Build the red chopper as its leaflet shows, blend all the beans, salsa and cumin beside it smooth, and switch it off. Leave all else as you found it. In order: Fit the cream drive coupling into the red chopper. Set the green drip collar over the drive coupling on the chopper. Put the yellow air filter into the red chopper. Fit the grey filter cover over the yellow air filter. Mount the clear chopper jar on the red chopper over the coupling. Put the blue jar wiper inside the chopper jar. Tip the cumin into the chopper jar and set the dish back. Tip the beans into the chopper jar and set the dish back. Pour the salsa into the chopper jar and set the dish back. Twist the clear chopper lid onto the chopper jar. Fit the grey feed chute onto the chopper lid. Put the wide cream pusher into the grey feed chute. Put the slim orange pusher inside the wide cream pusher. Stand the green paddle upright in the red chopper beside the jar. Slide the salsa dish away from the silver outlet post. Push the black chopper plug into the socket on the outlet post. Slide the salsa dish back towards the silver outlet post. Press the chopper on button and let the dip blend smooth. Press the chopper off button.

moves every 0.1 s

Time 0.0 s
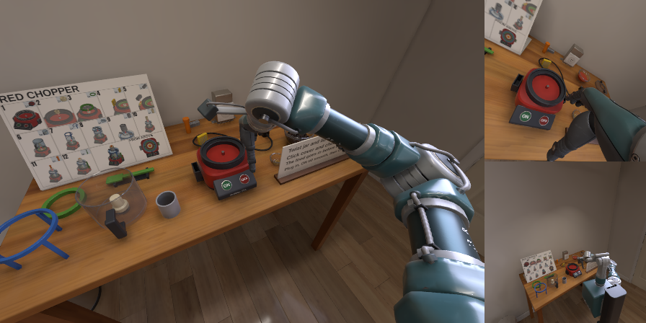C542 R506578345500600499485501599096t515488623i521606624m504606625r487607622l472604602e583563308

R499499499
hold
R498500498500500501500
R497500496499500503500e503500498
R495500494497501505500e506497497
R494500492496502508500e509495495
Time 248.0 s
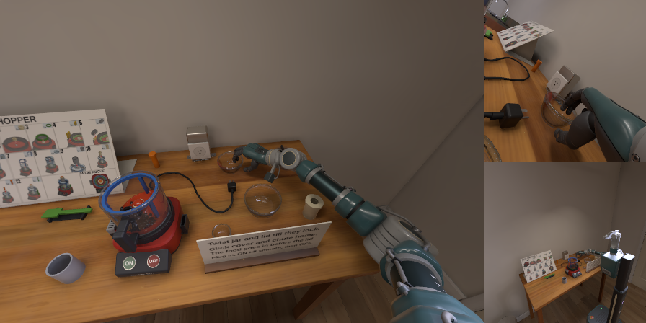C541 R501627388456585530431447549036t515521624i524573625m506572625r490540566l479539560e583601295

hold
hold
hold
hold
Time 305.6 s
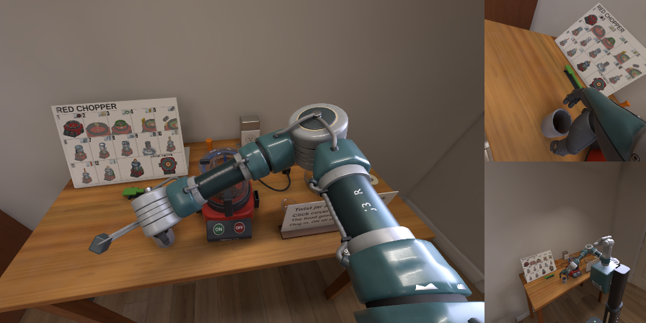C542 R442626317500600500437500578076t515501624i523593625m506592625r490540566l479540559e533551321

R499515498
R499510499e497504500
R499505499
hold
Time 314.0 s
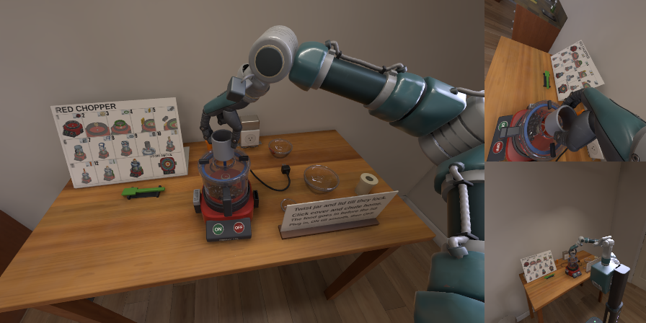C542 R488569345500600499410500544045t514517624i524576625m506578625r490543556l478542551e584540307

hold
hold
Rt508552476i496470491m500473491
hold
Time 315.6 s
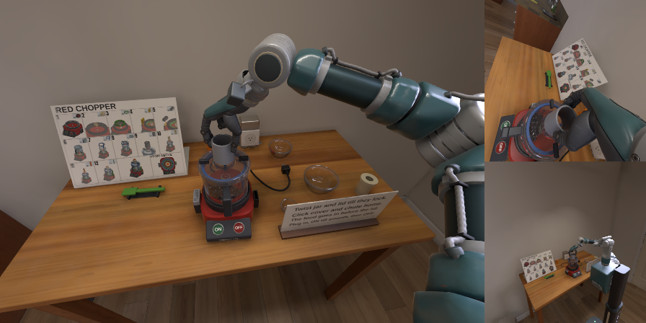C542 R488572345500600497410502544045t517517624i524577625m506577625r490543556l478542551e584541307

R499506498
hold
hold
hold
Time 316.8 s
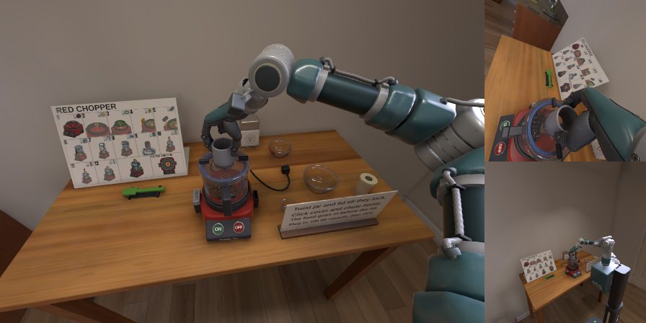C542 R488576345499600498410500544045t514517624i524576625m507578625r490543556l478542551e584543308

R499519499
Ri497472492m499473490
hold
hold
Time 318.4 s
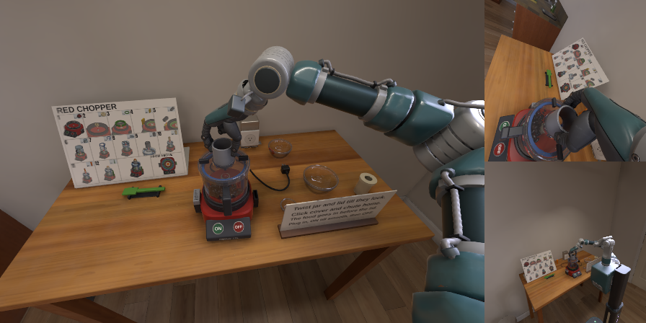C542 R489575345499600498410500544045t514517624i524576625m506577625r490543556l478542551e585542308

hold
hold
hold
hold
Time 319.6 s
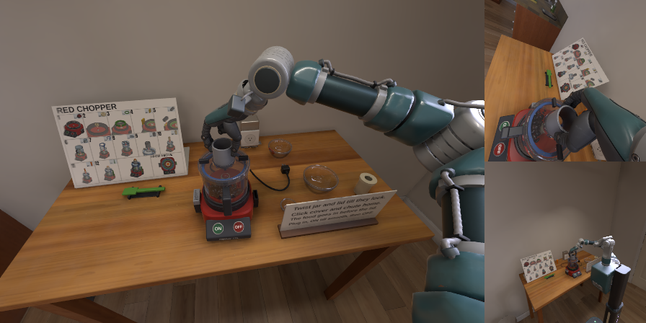C542 R489575345499600498410500544045t514517624i524576625m506577625r490543556l478542551e585542308

hold
hold
hold
hold
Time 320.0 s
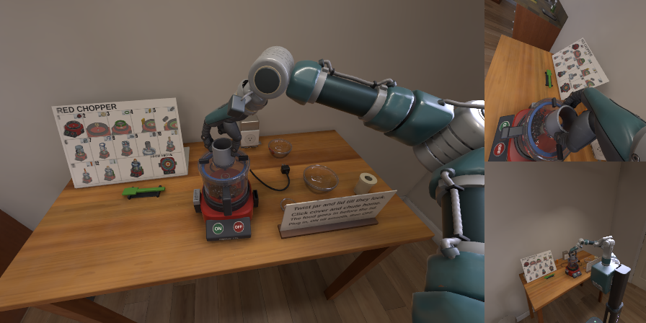C542 R489575345499600498410500544045t514517624i524576625m506577625r490543556l478542551e585542308

hold
hold
hold
hold
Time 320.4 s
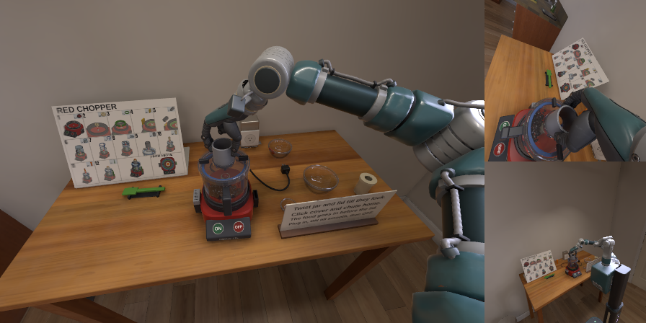C542 R489575345499600498410500544045t514517624i524576625m506577625r490543556l478542551e585542308

hold
hold
hold
R500514499
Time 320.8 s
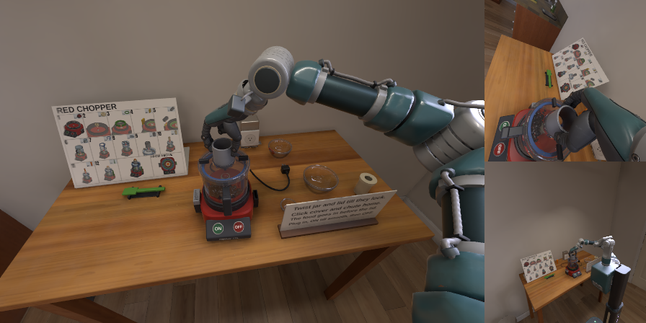C542 R489575345499600498410500544045t514517624i524576625m506577625r490543556l478542551e585542308

R500510499
R500506499e501498499
R500501499
R500499499
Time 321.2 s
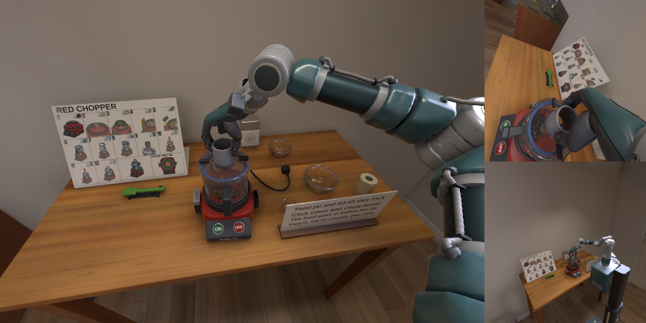C542 R488576345500600497410501544045t514517624i524576625m506577625r490543556l478542551e584542308

R500497499
hold
hold
hold
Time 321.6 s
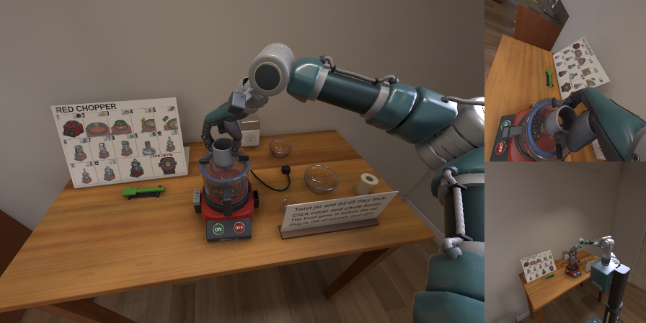C542 R488576345500600497410501544045t514517624i524576625m506577625r490543556l478542551e584542307

hold
R499499499t505544484i498477494m500478493
R499500499t501518497i499491499m500491498
Rt500499500i500501500m500501500
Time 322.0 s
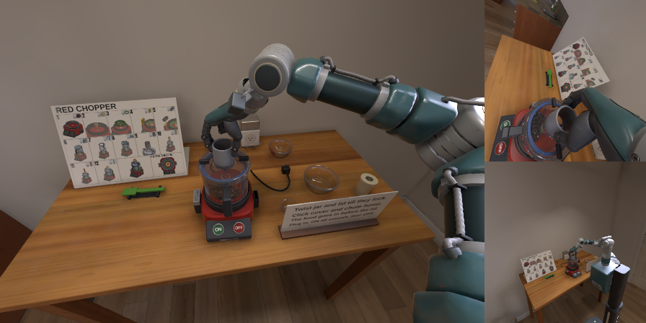C542 R488576345500600497410501544046t515516624i524576625m506578625r490543556l478542551e584542307

Ri499501500
Rt500499500i499502500m500502500
Rt500499500i499502500m500502500
Rt500496499i500505500m500504500r500500501l500500501
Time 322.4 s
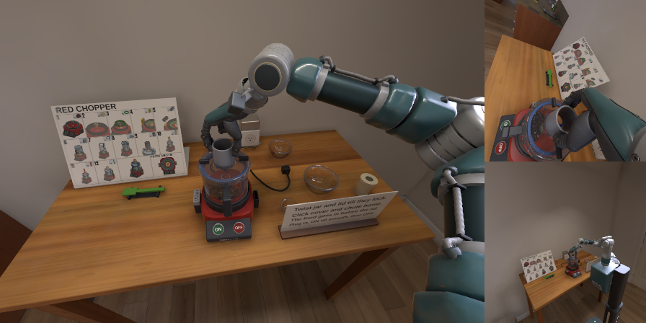C542 R488576345500600497410501544051t515513624i523579625m506580625r490543556l478542551e584542307

Rt500490499i500511500m500510500r500498504
R499500498t500488500i500515500m500514500r500499503l501498505
Rt500492500i500509500m500510500r500498506l500499503
Ri500502500m500503500r500499505l501497504
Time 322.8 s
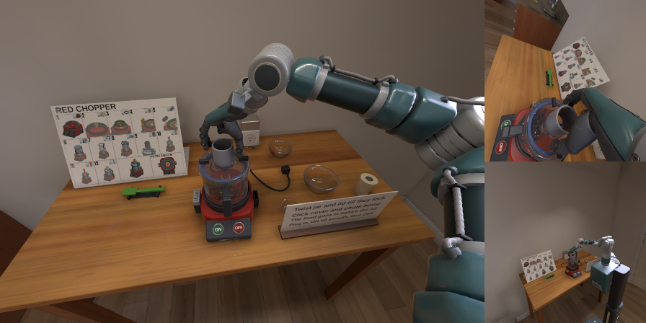C542 R488576345500600497410502544076t515502624i524593625m506594625r490541561l478540555e584542307

Ri500498500m500498500r500500504l501498503
Rt501500501i500498500r500500502
Rr500500502l500500502
Rr500500502
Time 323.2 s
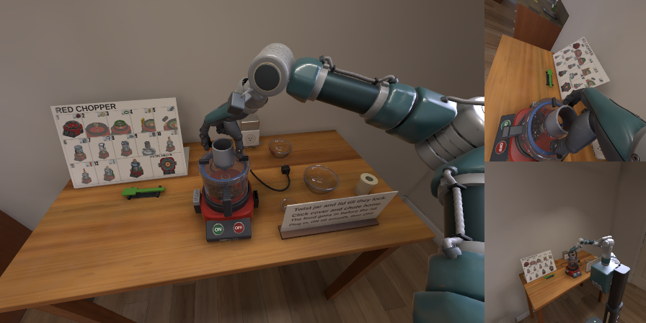C542 R488576345500600497410502544074t515502625i523591625m506591625r490540565l479538558e584542307

Rt500501500r500500502
Rl500501501
R499500498
hold
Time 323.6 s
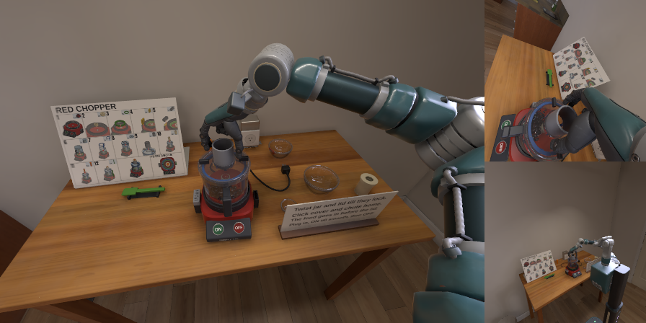C542 R488576345500600497410502544073t515503625i523591625m506591625r490540566l479539559e584542307

hold
hold
R499495499
R499488499
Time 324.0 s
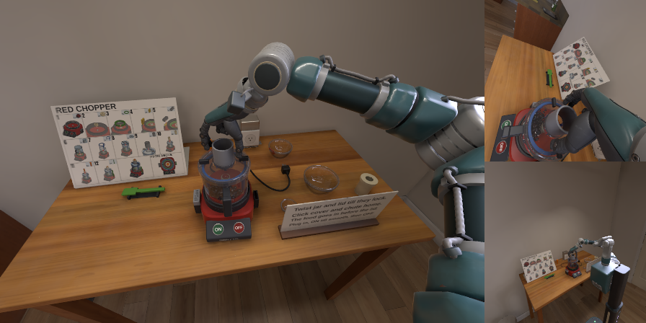C542 R488575345500600497410502544073t515503625i523591625m506591625r490540566l479539559e584542307

R502478499
R509472499500501500500
R527472502500504500500
R545477505500508500500e527496479
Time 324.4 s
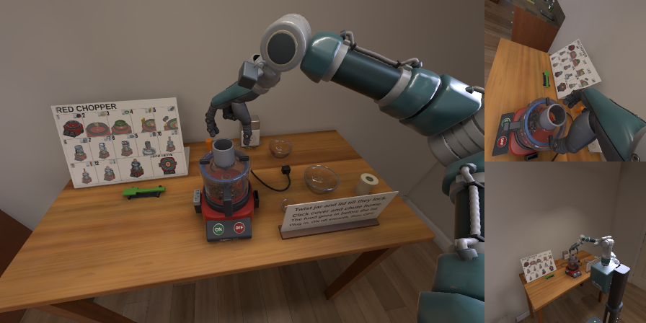C542 R495565345500600497412501547073t515503625i523591625m506591625r490540566l479539559e586539305

R560483507500511500500e535500472
R565486508501511499500e536504469
R564490508501511499500e533508470
R560493508501511499500e528509472
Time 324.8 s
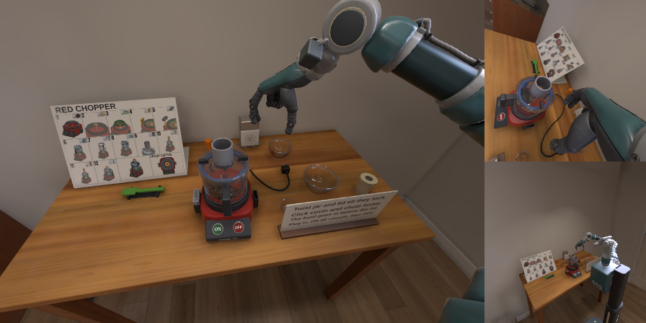C542 R521559349499600498420501560073t515503625i523591625m506591625r490540566l479539559e600540294

R559496508500512499500e526510472
R561498508500512499500e523509472
R563499508501511500500
R563499508501511500500
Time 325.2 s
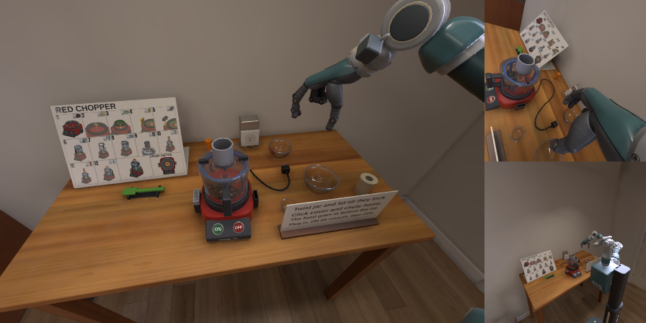C542 R546559353499600499431500572073t515503625i523591625m506591625r490540566l479539559e610544282

R563500508501511499500
R562500508500512499500
R560504508500512499500
R557510507501511499500
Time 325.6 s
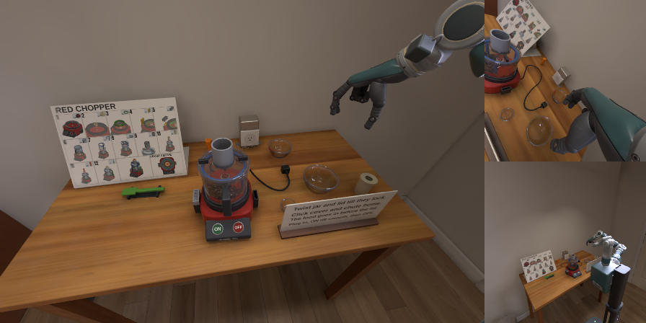C542 R577562355499600499444501583073t515503625i523591625m506591625r490540566l479539559e620550272

R551519506501509499500
R546528505501508500500
R539539505500507500500
R534547504501506499500
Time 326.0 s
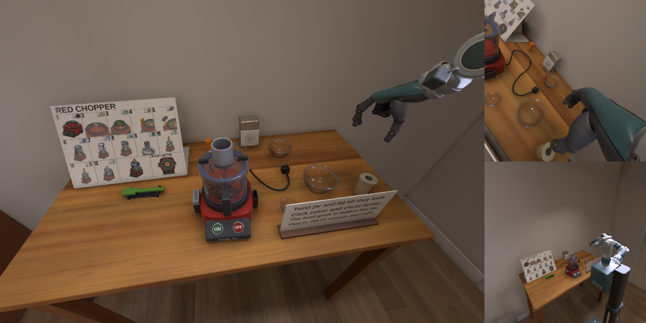C542 R593572357499600499453500588073t515503625i523591625m506591625r490540566l479539559e623555264

R530553504501505499500
R529556503501505499500
R528558503500505500500
R527557503500505500500
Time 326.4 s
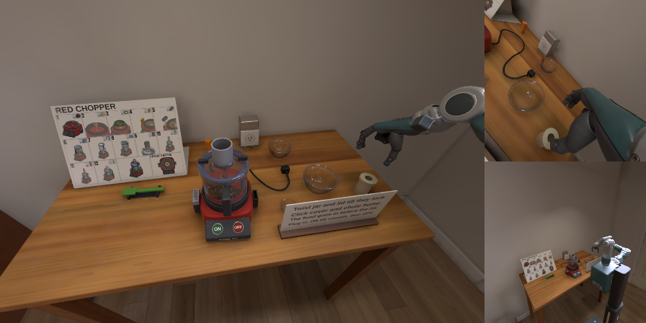C542 R607598359500600500460500592073t515503625i523591625m506591625r490540566l479539559e625559258

R524552503501504500500
R521544502501504500500
R515532501
R509519500500502499500
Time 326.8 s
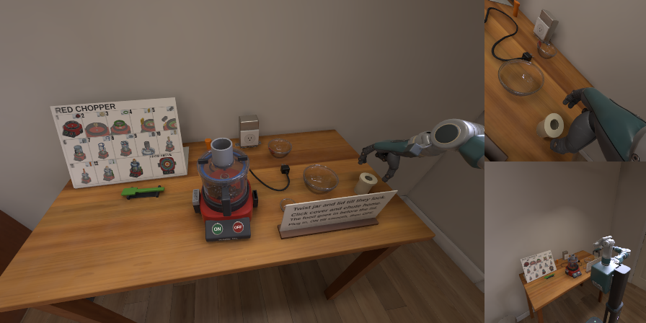C542 R615614360500600500464500593073t515503625i523591625m506591625r490540566l479539559e626561257

R503508500
R500502499
R499499499501500500500
hold
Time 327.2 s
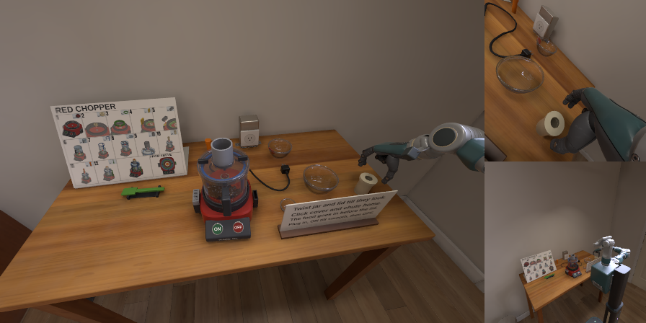C542 R616616360500600500465500594073t515503625i523591625m506591625r490540566l479539559e626561257

hold
R498499499
hold
hold
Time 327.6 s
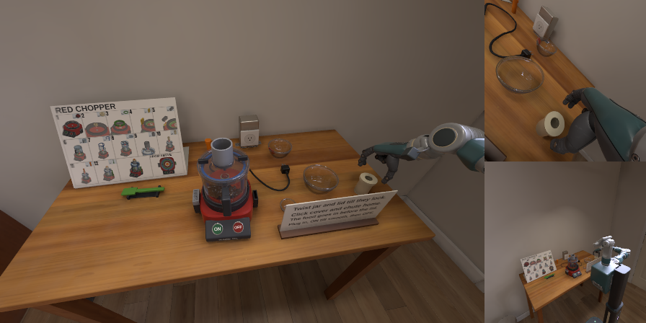C542 R616616360500600501465500594073t515503625i523591625m506591625r490540566l479539559e626561257

hold
hold
hold
hold
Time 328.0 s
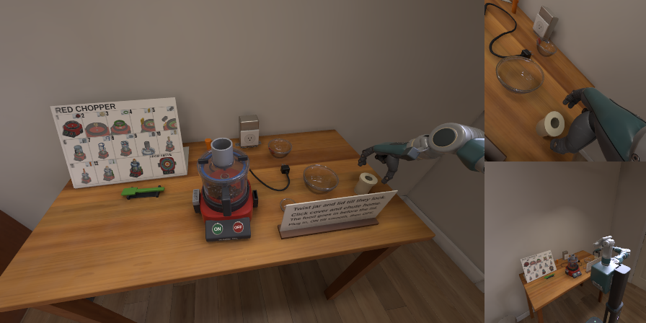C542 R616616360500600501465500594073t515503625i523591625m506591625r490540566l479539559e626561257

hold
hold
hold
hold
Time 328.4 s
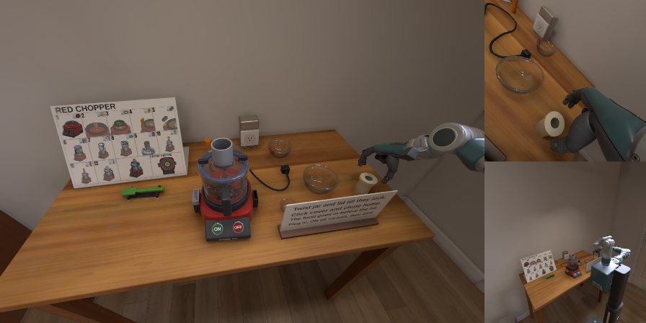C542 R616616360500600501465500594073t515503625i523591625m506591625r490540566l479539559e626561257

hold
hold
hold
hold
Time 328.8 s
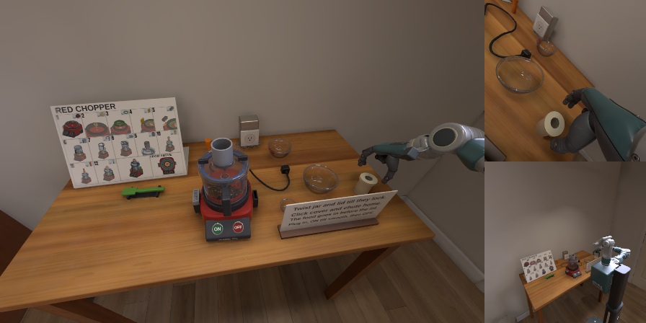C542 R616616360500600501465500594073t515503625i523591625m506591625r490540566l479539559e626561257

hold
hold
hold
hold
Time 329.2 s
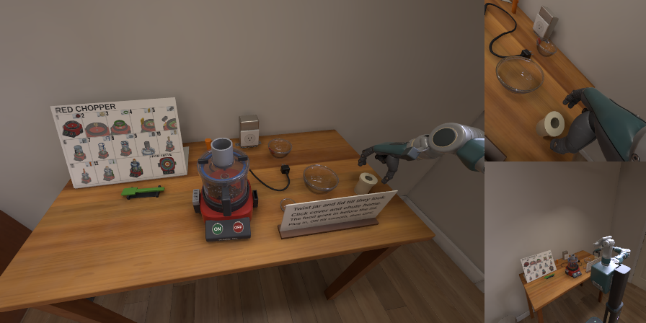C542 R616616360500600501465500594073t515503625i523591625m506591625r490540566l479539559e626561257

hold
hold
hold
hold
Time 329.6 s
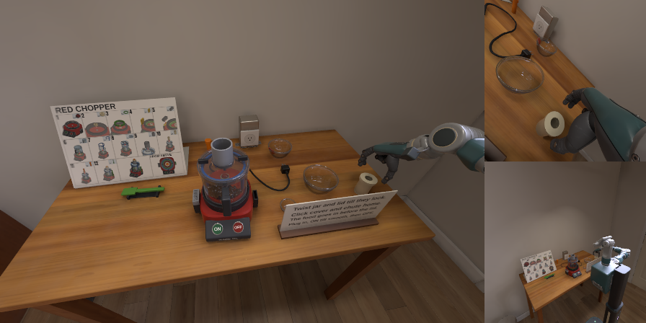C542 R616616360500600501465500594073t515503625i523591625m506591625r490540566l479539559e626561257

hold
hold
hold
hold
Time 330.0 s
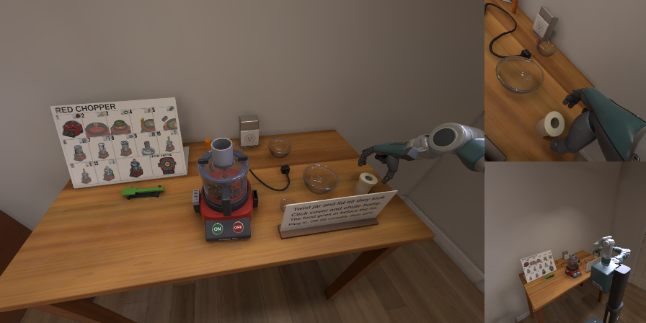C542 R616616360500600501465500594073t515503625i523591625m506591625r490540566l479539559e626561257

hold
hold
hold
hold
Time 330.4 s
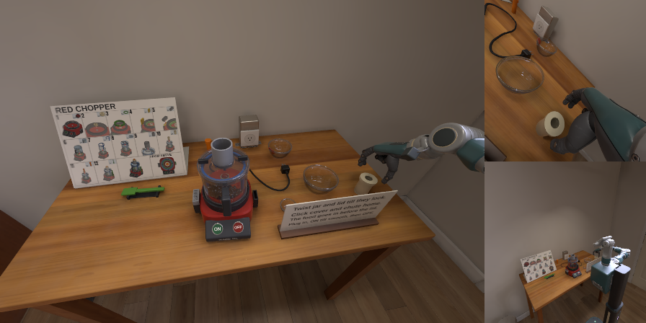C542 R616616360500600501465500594073t515503625i523591625m506591625r490540566l479539559e626561257

hold
hold
hold
hold
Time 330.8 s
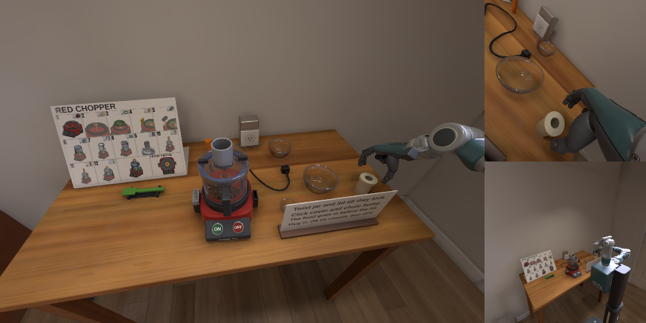C542 R616616360500600501465500594073t515503625i523591625m506591625r490540566l479539559e626561257

hold
hold
hold
R497506497
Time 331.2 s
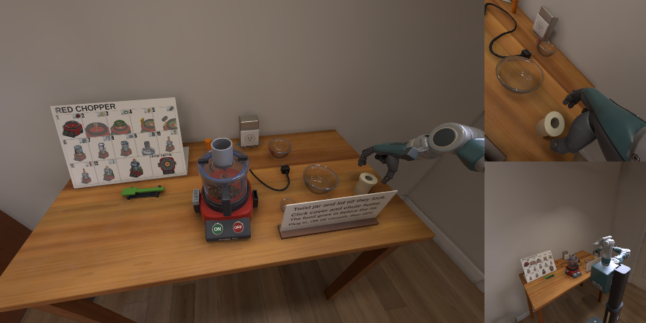C542 R616616360500600501465500594073t515503625i523591625m506591625r490540566l479539559e626561257

R496513496
R497518496
R498516498
R498513499
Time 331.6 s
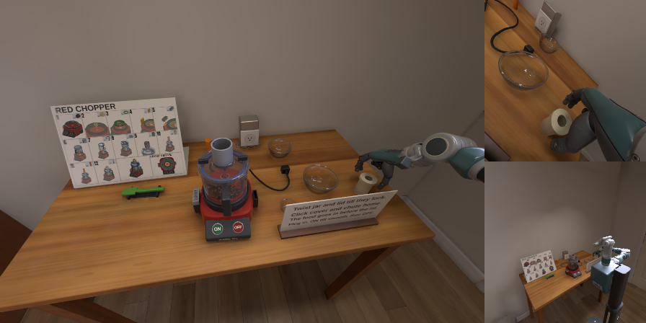C542 R615623360500600501465500594073t515503625i523591625m506591625r490540566l479539559e626561257

R498508499
hold
R499500498
hold
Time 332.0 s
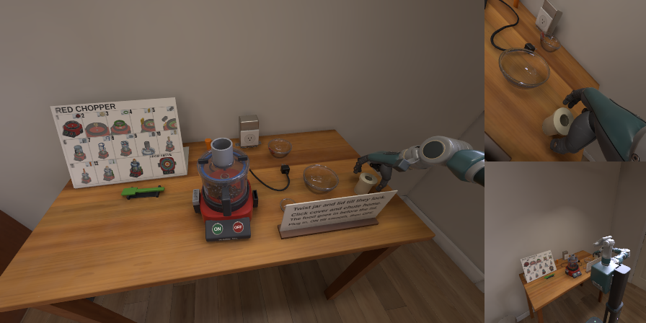C542 R615624359500600501465500594073t515503625i523591625m506591625r490540566l479539559e626562257

hold
hold
hold
hold
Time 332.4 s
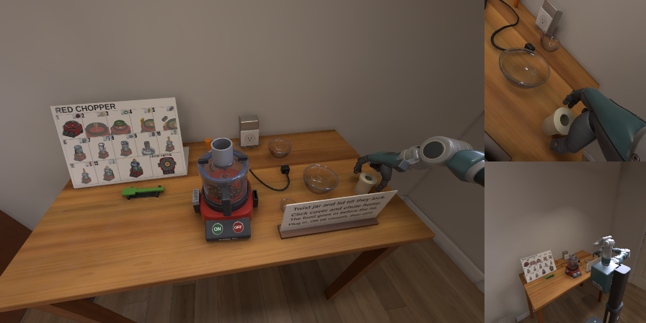C542 R615624359500600501465500594073t515503625i523591625m506591625r490540566l479539559e626562257

R498498499
hold
hold
R499499499
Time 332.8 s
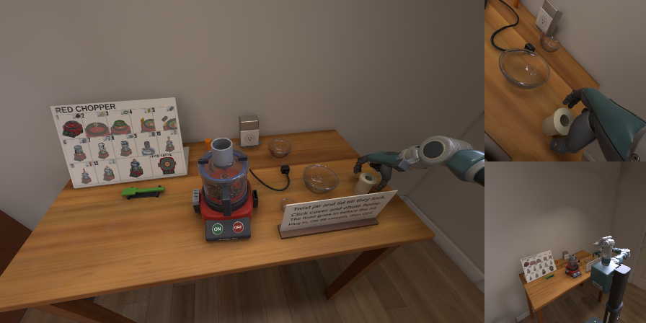C542 R615624359500600501465500594073t515503625i523591625m506591625r490540566l479539559e626562257

hold
hold
hold
hold
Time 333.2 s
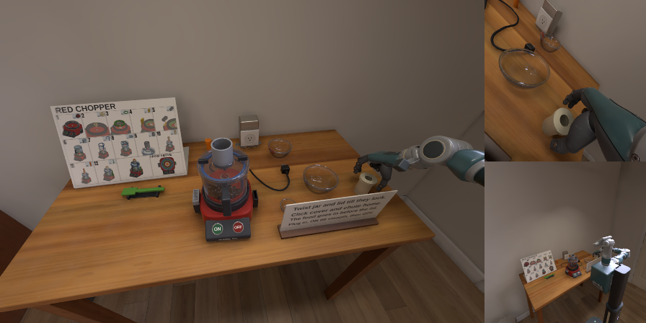C542 R615624359500600501465500594073t515503625i523591625m506591625r490540566l479539559e626562257

Rt500501500i500498500m500498500
Rt500504500i500495500m500495500
Ri500495500m500495500
Rt500504500i500495500m500495500
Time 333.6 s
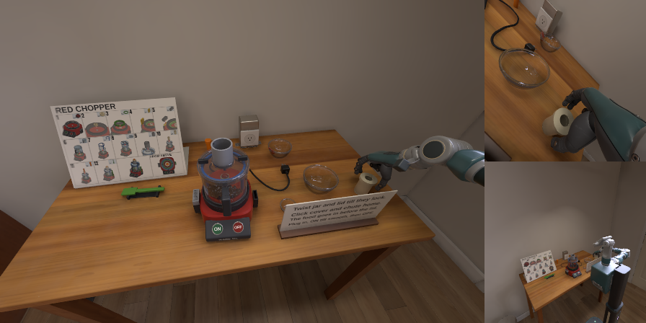C542 R615624359500600501465500594065t515506625i523586625m506587625r490540566l479539559e626562257

Rt500504500i500495500m500495500
Rt500504500i500495500m500495500
Rt500504500i500495500m500495500
Rt500504500i500495500m500495500
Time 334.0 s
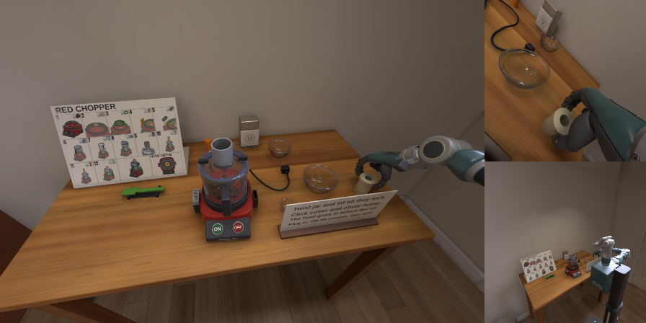C542 R615624359500600501465500594055t515511625i523580625m506581625r490540566l479539559e626562257

Rt500504500i500495500m500495500
Rt500504500i500495500m500495500
Rt500504500i500495500m500495500
Rt499499500i500498500m501500500
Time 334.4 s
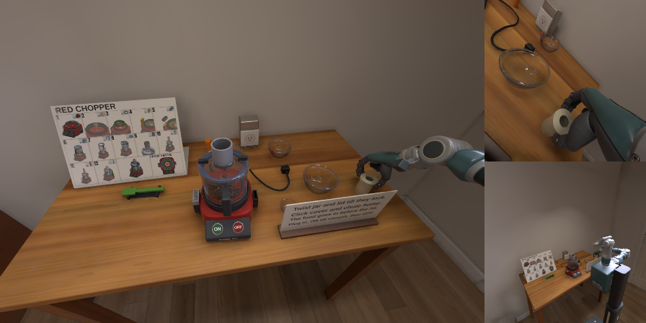C542 R615624359500600501465500594049t515512625i524575626m506577626r490540566l479539559e626562257

Rt500509499i500497500m500496499r500500499
Rt501521497i499492499m500491498r500500497l500500497
Rt502531493i499487497m499486496l501500497
Rr500500497
